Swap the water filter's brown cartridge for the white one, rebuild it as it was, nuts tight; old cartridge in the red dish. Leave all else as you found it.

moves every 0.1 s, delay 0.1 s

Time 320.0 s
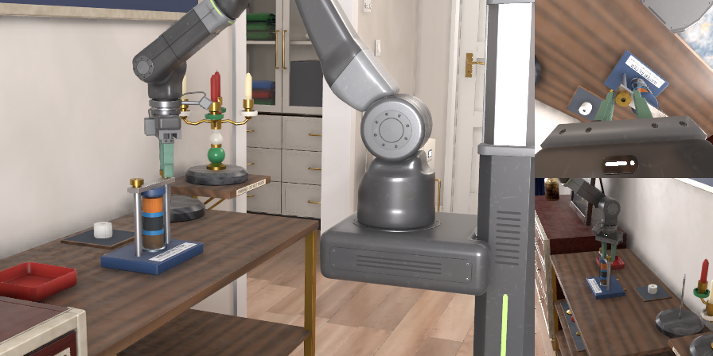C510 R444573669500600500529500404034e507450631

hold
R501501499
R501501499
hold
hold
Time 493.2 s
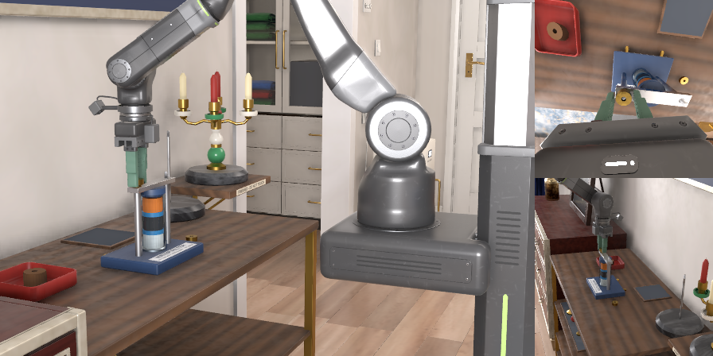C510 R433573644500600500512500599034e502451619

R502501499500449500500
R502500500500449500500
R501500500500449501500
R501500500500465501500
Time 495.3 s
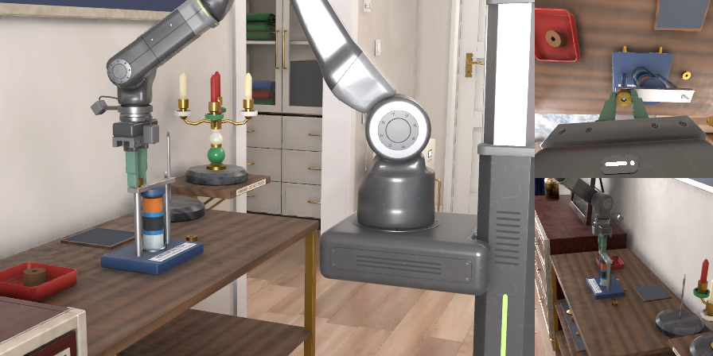C510 R433573644500600500539500592025e502451619

R502500500500550500500
R502500499500550500500
R502500499500550500500
R502500500500550500500
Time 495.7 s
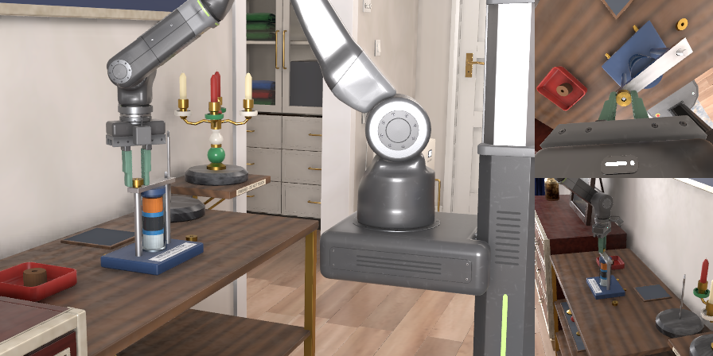C510 R433574644499600500587501550025e502451619

R502500500500550500500
R502500500500550500500
R502500500500549500500
R502500500500540500500
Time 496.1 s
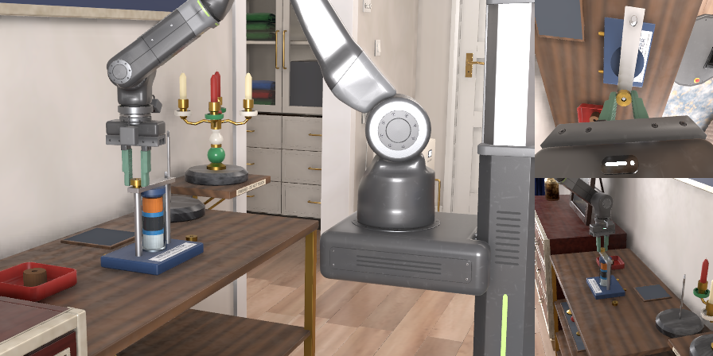C510 R432574644500600500595501470025e502451619

R502500500500528500500
R502500500500518500500
R502500500500512500500
R502500500500507500500
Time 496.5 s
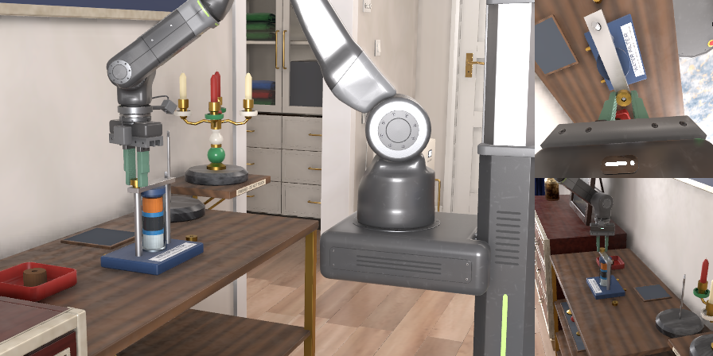C510 R432574644500600500578501437025e502451619

hold
hold
R502500500500502500517
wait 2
R502500500500501500500
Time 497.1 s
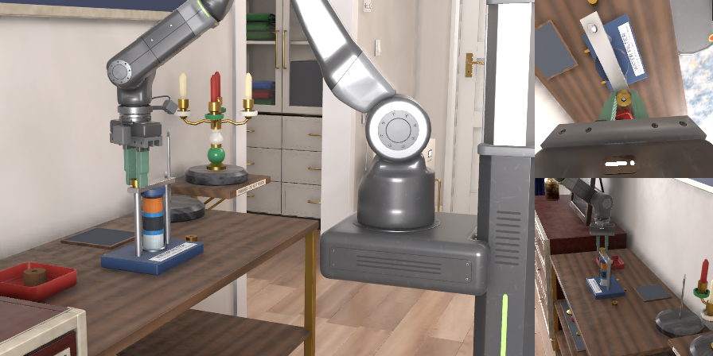C510 R432574644500600500575501434025e502451619

hold
hold
hold
hold
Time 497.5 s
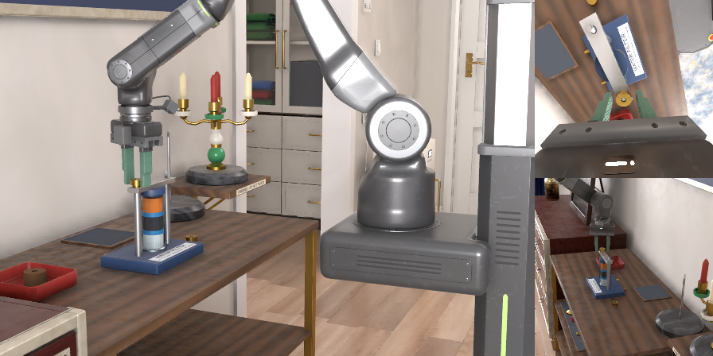C510 R433574644500600500575500434042e502451619

R501488499
R502476500500497500500
R504473506500482500500
R508477513500467500500
R512482524500459500500
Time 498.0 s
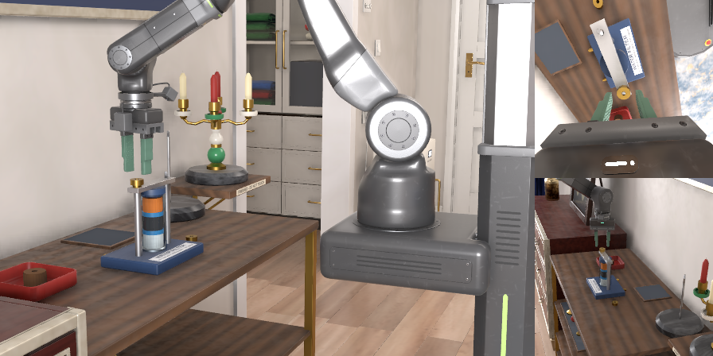C510 R433566645500600500582500442042e507448619

R516486532500457500500
R518492537500457500500
R519497539500457500500
R519502539500456500500
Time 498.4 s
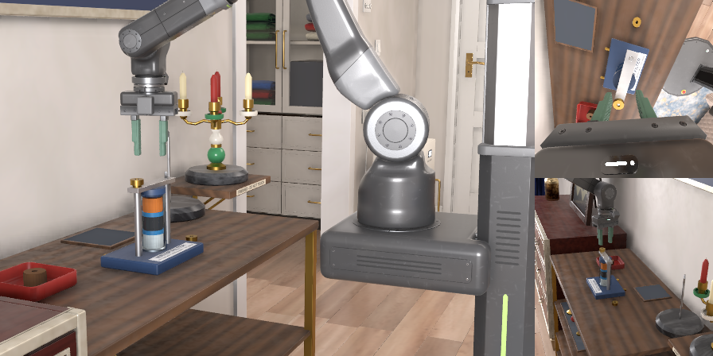C510 R439559658499600500600501501042e512445624

R518507538500456500500
R518514536501456500500
R517519535501456500500
R516524532501456499500
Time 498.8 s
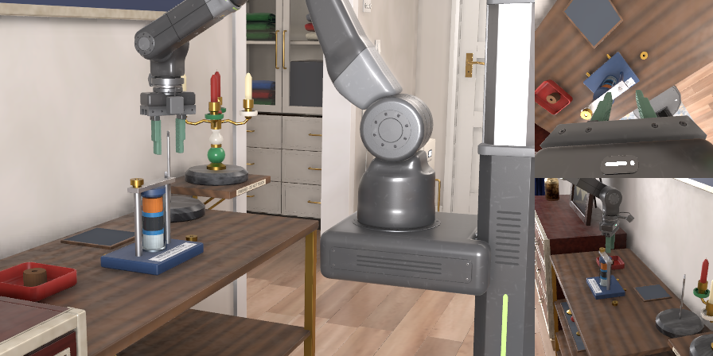C510 R446562674499600499579501561042e513446632

R514529528501456499500
R513534523500456500500
R511536520500457500500
R508539516501457500500
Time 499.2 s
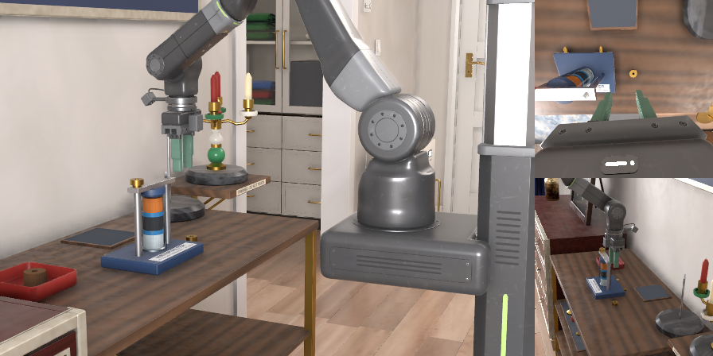C510 R452574687500600500526500597042e508451641

R506541511501456500500
R505540507500456500500
R503538504500457500500
R502531502500461501500
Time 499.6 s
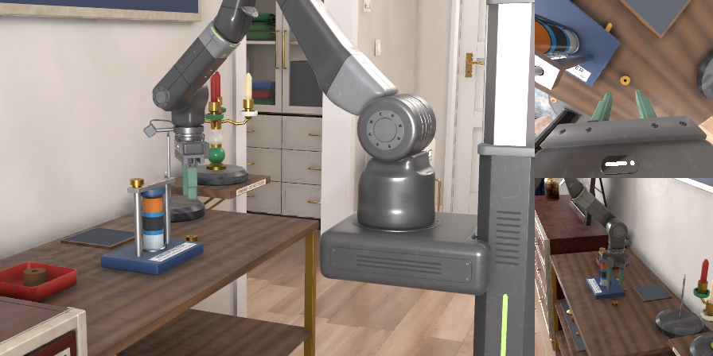C510 R454589692501600500470500595042e500460648

R502524500500468501500
R501515500501481501500
R501510499
R501504499
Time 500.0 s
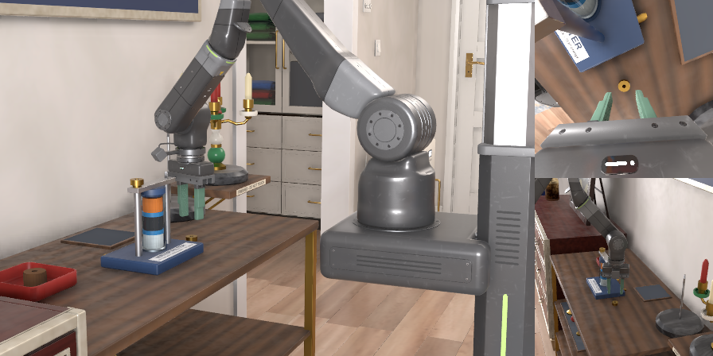C510 R455602693500600500426500568042e495466652

hold
hold
hold
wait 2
R501510499
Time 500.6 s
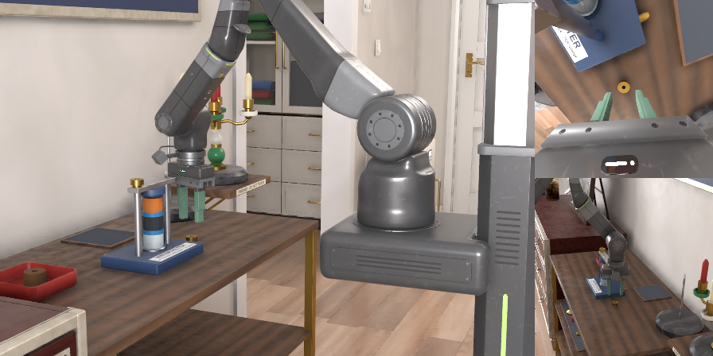C510 R455603694500600500425499566042e494467652

R501520499500500499500
R501526499
R500525499
R501519499
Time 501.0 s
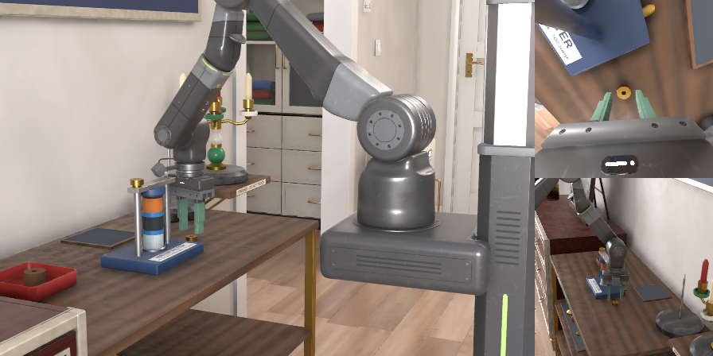C510 R455610693501600500425500566042e491471654

R501512499
R501506500
hold
hold
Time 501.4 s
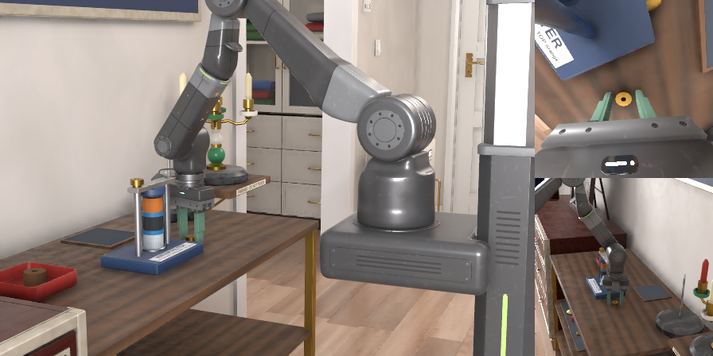C510 R454616694501600500425500566042e488475655

hold
R501500499500500500460
R501500499500500500460
R501500499500500501460
hold
R501501499500500500475
hold
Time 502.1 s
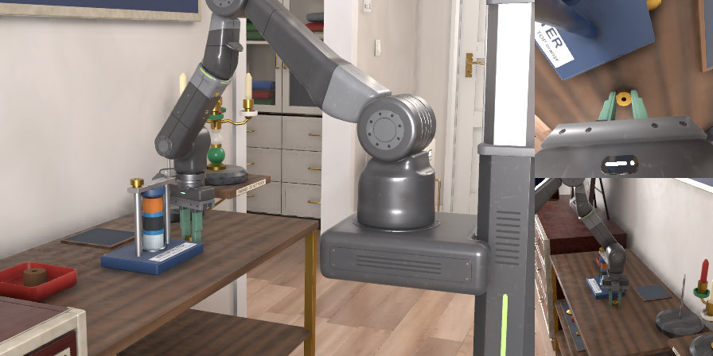C510 R455616693500600500425500566025e488475656

hold
hold
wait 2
R501488499500494500500
R501474499500487500500
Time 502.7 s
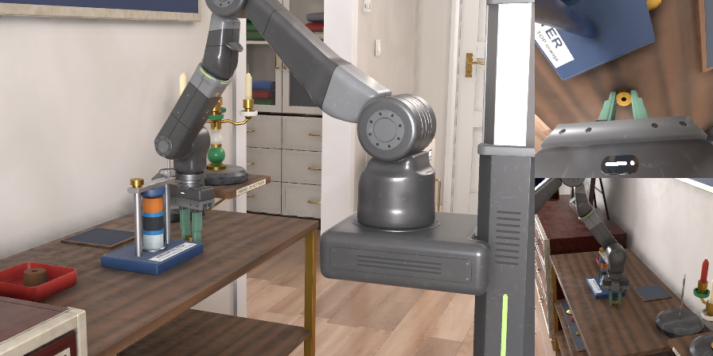C510 R454616693500600500425500566025e488475656

R500460498500477500500
R499453496500470500500
R498449493500466500500
R497448490500465500500
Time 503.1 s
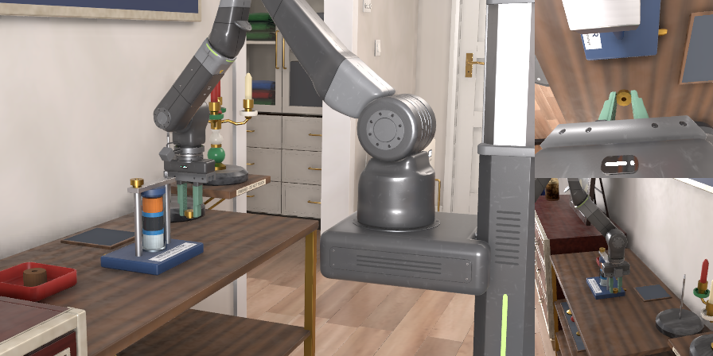C510 R454598692500600501406500534025e495465651

R494450486499466500500
R492452482499466500500
R490455476500465500500
R488459471500465500500
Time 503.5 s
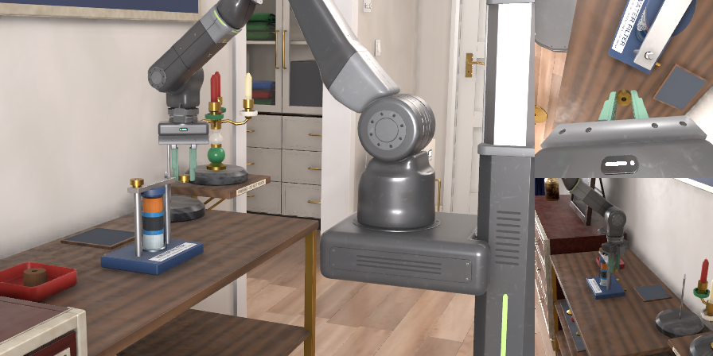C510 R451576686500600500402500482025e506453642

R486469467500466500500
R485480466500467500500
R489494473500470500500
R494506483500475500500
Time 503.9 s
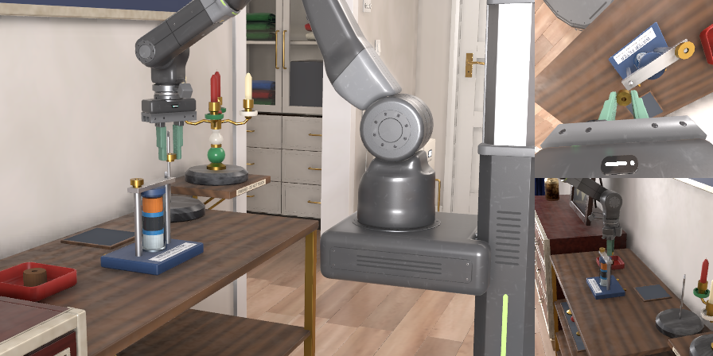C510 R445564672500600501423501437025e511447632

R498511493499485500500
R500508498
R501504500
hold
